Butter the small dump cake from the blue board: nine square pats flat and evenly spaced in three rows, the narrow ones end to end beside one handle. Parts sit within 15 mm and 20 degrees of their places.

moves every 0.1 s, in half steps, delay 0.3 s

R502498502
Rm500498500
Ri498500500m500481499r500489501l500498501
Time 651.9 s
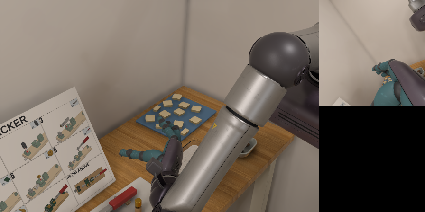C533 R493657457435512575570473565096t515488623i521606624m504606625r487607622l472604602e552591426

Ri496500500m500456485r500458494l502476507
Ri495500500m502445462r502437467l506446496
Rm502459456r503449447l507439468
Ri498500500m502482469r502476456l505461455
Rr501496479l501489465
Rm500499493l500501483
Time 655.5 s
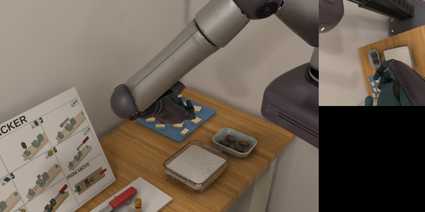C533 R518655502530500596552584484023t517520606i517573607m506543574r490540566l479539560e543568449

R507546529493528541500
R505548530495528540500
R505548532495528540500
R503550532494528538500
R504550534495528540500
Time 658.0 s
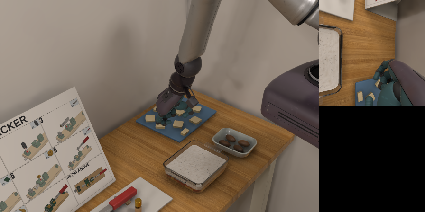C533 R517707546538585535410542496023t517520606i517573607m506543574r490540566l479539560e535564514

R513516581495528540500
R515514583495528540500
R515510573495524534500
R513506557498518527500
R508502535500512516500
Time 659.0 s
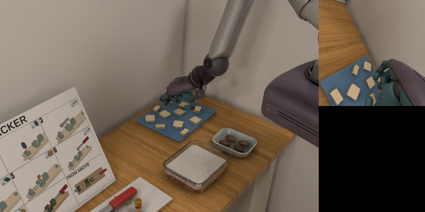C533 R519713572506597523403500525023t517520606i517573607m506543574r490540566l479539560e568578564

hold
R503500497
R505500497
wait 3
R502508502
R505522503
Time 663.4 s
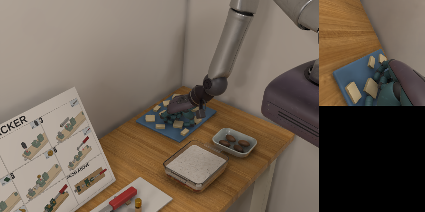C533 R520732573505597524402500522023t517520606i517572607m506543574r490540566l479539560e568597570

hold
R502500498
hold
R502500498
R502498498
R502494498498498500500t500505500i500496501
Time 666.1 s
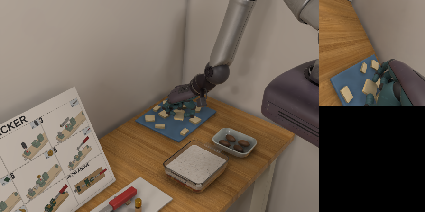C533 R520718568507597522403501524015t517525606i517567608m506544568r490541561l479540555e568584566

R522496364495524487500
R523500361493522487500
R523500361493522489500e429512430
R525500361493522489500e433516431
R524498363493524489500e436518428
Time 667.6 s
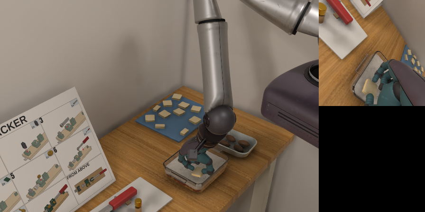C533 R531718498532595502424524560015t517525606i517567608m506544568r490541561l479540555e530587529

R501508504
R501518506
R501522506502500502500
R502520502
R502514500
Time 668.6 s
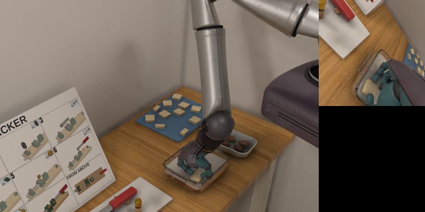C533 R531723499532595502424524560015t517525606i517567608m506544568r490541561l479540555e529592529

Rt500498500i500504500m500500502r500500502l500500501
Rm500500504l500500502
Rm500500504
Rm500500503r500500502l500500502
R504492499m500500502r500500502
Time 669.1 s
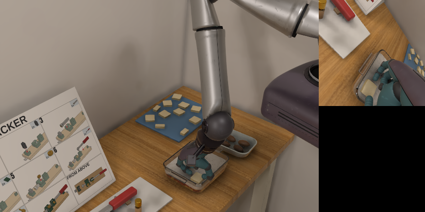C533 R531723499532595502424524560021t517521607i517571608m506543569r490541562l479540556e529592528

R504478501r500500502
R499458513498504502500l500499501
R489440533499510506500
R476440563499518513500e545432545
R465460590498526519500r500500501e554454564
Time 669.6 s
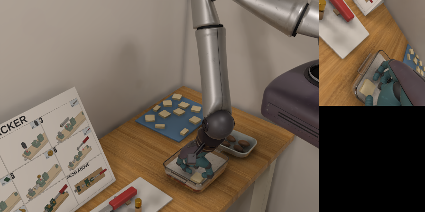C533 R531721499532595502424524561021t517522606i517572608m506543574r490541565l478540558e529591528

R458482610499532523500l501500501e556476573
R454496619500536525500
R452498620498536525500t500499500
R452498620498536525500
R452498620498536525500
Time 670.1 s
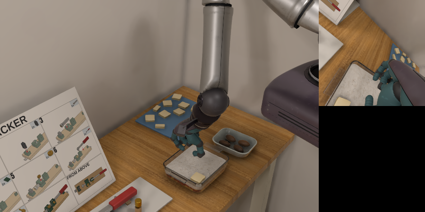C533 R524713515521598497433517572021t517522606i517572608m506543574r490541566l479539560e538580538

R452500622500538527500e547510555
R454500621500538527500i500501500e545516551
R454500621500536527500e544520549
R454498619500536525500e541522544
R452498620500536525500e535524537
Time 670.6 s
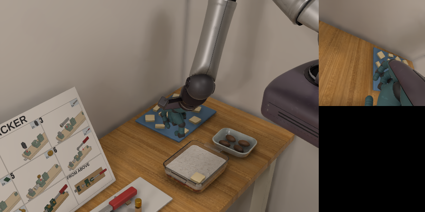C533 R512713540501600492452507588021t517521606i517572608m506543574r490541566l479539560e549580551

R453502617498536525500i499501499
R455510615498536527500
R460530602500536527500
R467556581500534525500
R478570554501528520500
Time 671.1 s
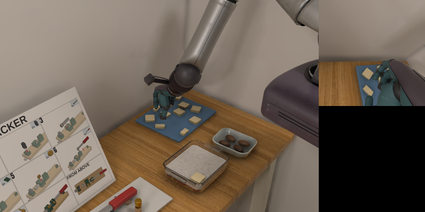C533 R501713566481598494476502597022t517521606i517573608m506543574r490541566l479539560e557584560

R490566529499520515500
R498546511500512508500
R502524502501506504500
hold
hold
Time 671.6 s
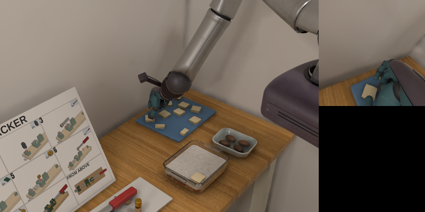C533 R495725580466594498497501600022t517521606i516574607m506543574r490541566l479539560e558600564

hold
R502508500500496500500
R502516500500490500500
R504522499500488500500
R504518499500490500500
R504512499500494500500
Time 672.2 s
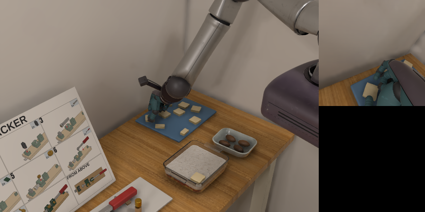C533 R495727580465594499498500600022t517521606i516574607m506543574r490541566l479539560e558604564

hold
hold
Rt500505500i500494500
Ri501490501
Ri500495500
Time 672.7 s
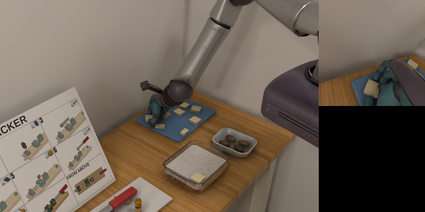C533 R495731580465594497492500600022t517521606i516574607m506543574r490541566l479539560e558606565

Ri500495500
R502498500t500500499i500499499r500500499l500500499
Ri500498499m500500498r500500497l500500497
Rt500502499i500497499m500500497
Rm500500497r500500497
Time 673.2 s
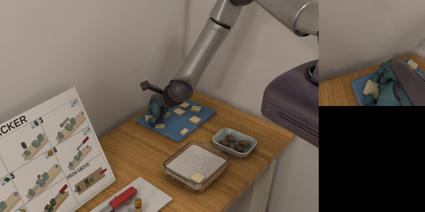C533 R495731580465594497492500600016t517525607i517568608m506543574r490541566l479539560e559606565

Rm500500497r500500497l500501498
hold
Rm500500498r499501498
Rl500500499
hold
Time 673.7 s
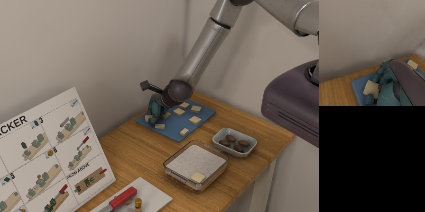C533 R495731580465594497492500600015t517525607i517567608m506543570r490541563l479540557e559606565

R502490500
R502476500
R504448491500502500500
R509420475498506500500e513434501
R517410449494514501500e511420495
R526422418490524502500e504434491
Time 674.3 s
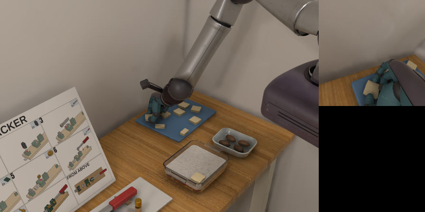C533 R495729580465594497492500600015t517525606i517567608m506543568r490541561l478540555e559605565

R535448391488532503500e491460486
R539474376486536503500
R540490370486538503500
R541498367484538504500
R541498367484538502500
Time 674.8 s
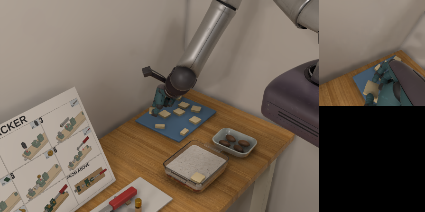C533 R499714566463593497507505600015t517525606i517567608m506543568r490541561l478540555e560592564

R541498367484538502500
R541500367486538501500e462540478
R541500367486538503500
R540502372486538503500
R539508376484538504500
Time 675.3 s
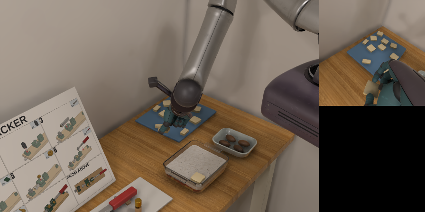C533 R507713538461592498534517593015t517525606i517567608m506543568r490541561l478540555e553595560

R532518400486532503500
R522530433490524502500
R511530469494514501500
R506522490
hold
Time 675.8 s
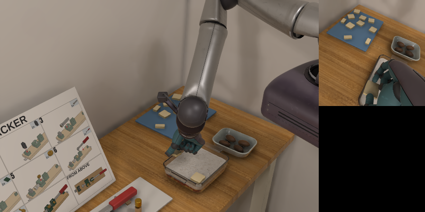C533 R514715512458591499556526578015t517525606i517567608m506543568r490541561l478540555e544605553

R504502499
hold
hold
R502508500
R502516500
R502522500
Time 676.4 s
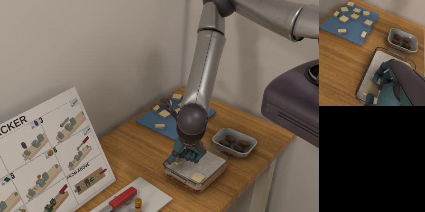C533 R515719510458591500560528575015t517525606i517567608m506543568r490541561l478540555e543610552

R502520500
R502512502
R504506501
R504504501t500501500i500499500
Rt500499500i500501500
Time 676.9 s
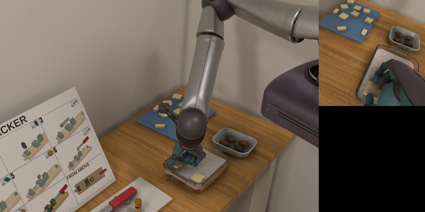C533 R515722510458591500559528575015t517525606i517567608m506543568r490541561l478540555e542612551

R502502500t500496501i500503500
Rt499495500i499504500
Rt500498500i500504500m500500502r500500502l500500502
Rm500500504
Ri500501499m500500505
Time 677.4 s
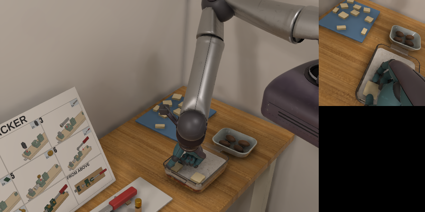C533 R515723510458591500560528575018t517523607i517569608m506543568r490541561l478540555e542613551

Rr500500502l500500502
R502490500r500500502
R502472500m500500501r500500502e506486507
R500454518502502498500e514468517
R499440549503502497500r500499501l501499501e532452532
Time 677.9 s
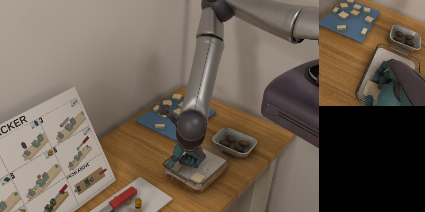C533 R515723510458591500560528575020t517522607i517572607m506543573r490541563l478540558e542613551

R493446588507502494500i500501500
R492466617509504494500r500499501
R489484632511504493500t500499499
R489496640511504493500
R488498642510504491500t500499500
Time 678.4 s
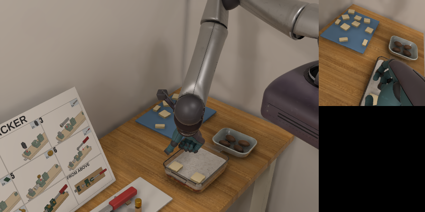C533 R514714519460592502561525575020t517522607i517572607m506543574r490540565l478539559e546606555

R488498642512504491500
R488498642512504491500e534492525
R488498642513504493500e529496520
R488500642511504493500i500501500e527500518
R490504642511504493500e520508514
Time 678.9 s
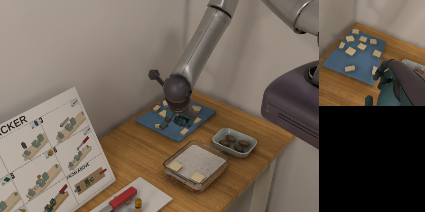C533 R511713549466593511564515575022t517521606i517573607m506543574r490540566l478539559e556599562

R489520632513504493500
R491550613513504493500
R494570579511504493500
R498570544
R500552516
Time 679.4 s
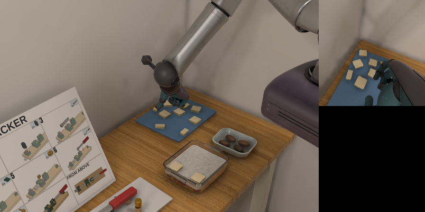C533 R509715580472594519567505574022t517521606i517574607m506543574r490540566l478539559e561599566

R503528503502500500500
R502510500502500500500
hold
hold
hold
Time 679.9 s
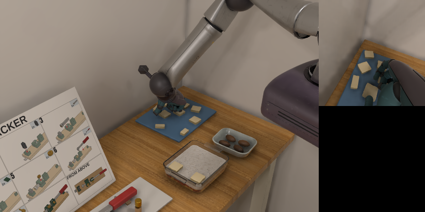C533 R508727588475594523568500573022t517521606i517574607m506543574r490540566l478539559e558610565

R504508499
R505516497
R503522497
R504520499
hold
hold
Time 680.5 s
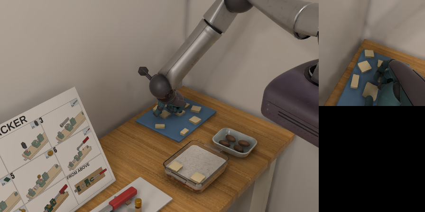C533 R508728588475594524568500573022t517521606i517574607m506543574r490540566l478539559e557612564

R502500500
Rt500505500i500495500
hold
Ri500495500
Ri500495500
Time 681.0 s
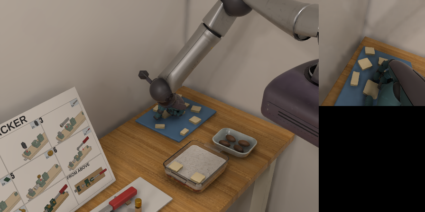C533 R508731588475594524568500573022t517521606i517573607m506543574r490540566l478539559e557614564

Rt500497500i500499500
Rt500499499i501498499m500500499r500500499
R502498500i500499499m500500497r500500497l501500498
Rt500502499i500498499
Ri500498500m500500497r500500497l501500497
Rm500500497r500501498
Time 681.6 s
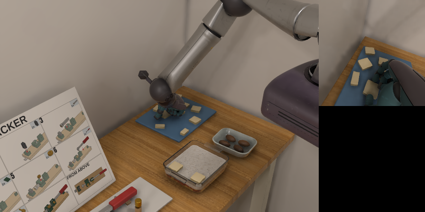C533 R508731587475594524568500573016t517524606i518567607m506543574r490540565l478539559e557614564

Rr500501498l500501498
hold
hold
R504484499
R503464495
R505432485498500502500
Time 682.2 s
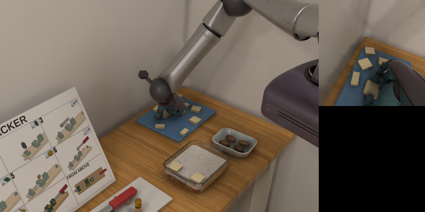C533 R508731587475594524568500573015t517525606i517567607m506543569r490541561l479540555e557614564

R508412465t500502500i501497499
R515414433495498503500
R521432403493496506500e513442503
R524460382491496506500
R526482371489496507500
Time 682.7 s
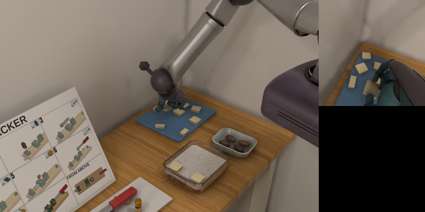C533 R509720584474594523568501573015t517525606i518567608m506543569r490541561l479540555e558606565

R527494367489496507500
R527498367489496507500
R527498367489498507500
R527500367489498507500e471520482
R529500366489496507500e469522480
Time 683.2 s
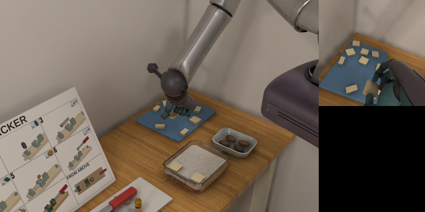C533 R513713558469594516566509575015t517525607i518567608m506543569r490541561l479540555e558598564

R529500366490496509500e466526479
R529498366490496509500e461528472
R527500367489496507500e457538467
R526506371489496507500e454542461
R524512382489496507500
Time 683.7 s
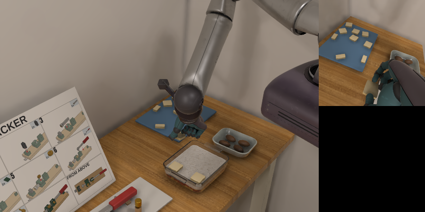C533 R518713530464593508563518575015t517525607i518567608m506543569r490541561l479540555e552601560

R520524415491496506500
R512532452
R506526482
R503514495
hold
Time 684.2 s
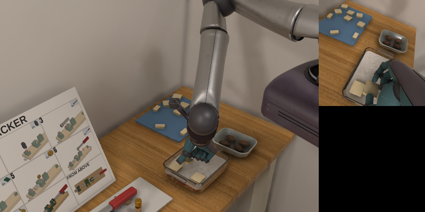C533 R523716505459591501560526575015t517525607i518567608m506543569r490541561l479540555e542610551

R504500499
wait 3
R502508500
R502518500
R502524500
R502520502
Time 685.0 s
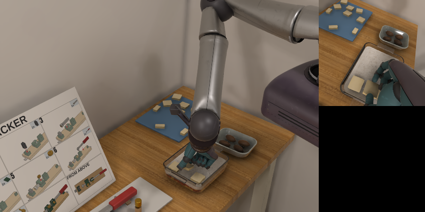C533 R523718504459591500560527575015t517525607i518567608m506543569r490541561l479540555e541613550

R502512502
R502506500t500501499i500498499
R504504499i500499500
R504504499t500499500i500501500
Rt500496500i500503500
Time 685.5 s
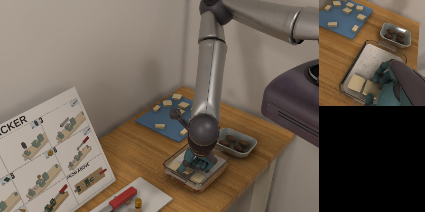C533 R523722504459591500560527575015t517525607i518567608m506543569r490541561l479540555e541615549

Ri500504500
Ri499504500m500500502r500500502l500500502
Rt499499500m500500504
Rt499500500m500500504r500499503
Rm500500503r500500502l500500502
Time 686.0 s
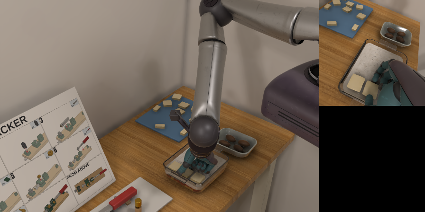C533 R523723504459591500560527575019t517522607i518570608m506543569r490541561l479540555e541616549

R502490500r500500502
R502474500m500500501r500500502
R504454518l500499501
R509440547503502497500
R515446585505502497500l501499501
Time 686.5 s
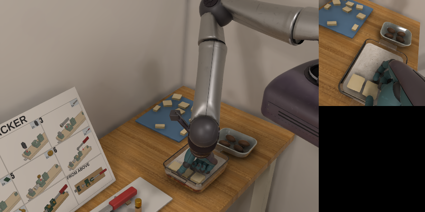C533 R523723504459591500560527575021t516521607i517572608m506543573r490540564l478540558e541616549

R520466612509504494500e561440558
R524486630511504493500i500501500e566454557
R524496638510504491500e569462552
R524498640512504491500
R524498640510504491500
